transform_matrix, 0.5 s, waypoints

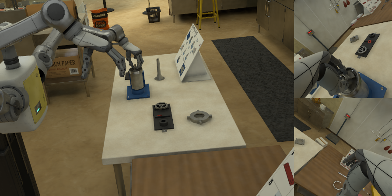R 523 -425 1390, 0 0 -100, 100 0 0, 104, tips 9 -10 133, 25 112 135, 7 113 135, -11 113 131. L 574 447 1058, 2 -3 -100, -90 43 -3, 14, tips 16 -34 134, 26 -67 135, 6 -63 135, -11 -46 60. Base. Camera 694 -1438 1794, -3 89 -45, 100 -1 -10
right matrix: 0.000 1.000 -0.002 0.523 1.000 0.000 0.000 -0.425 0.000 -0.002 -1.000 1.390; gripper: 0.104; thumb: 0.009 -0.010 0.133; index: 0.025 0.112 0.135; middle: 0.007 0.113 0.135; ring: -0.011 0.113 0.131
left matrix: -0.427 -0.904 0.023 0.574 -0.904 0.426 -0.029 0.447 0.016 -0.033 -0.999 1.058; gripper: 0.014; thumb: 0.016 -0.034 0.134; index: 0.026 -0.067 0.135; middle: 0.006 -0.063 0.135; ring: -0.011 -0.046 0.060
base: 0.000 0.000 0.000

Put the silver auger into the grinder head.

right matrix: 0.000 1.000 -0.001 0.523 1.000 0.000 0.001 -0.425 0.001 -0.001 -1.000 1.390
left matrix: -0.417 -0.909 0.019 0.573 -0.909 0.416 -0.029 0.446 0.018 -0.029 -0.999 1.042; gripper: 0.000; thumb: 0.016 -0.055 0.127; index: 0.023 -0.054 0.130; middle: 0.007 -0.056 0.132
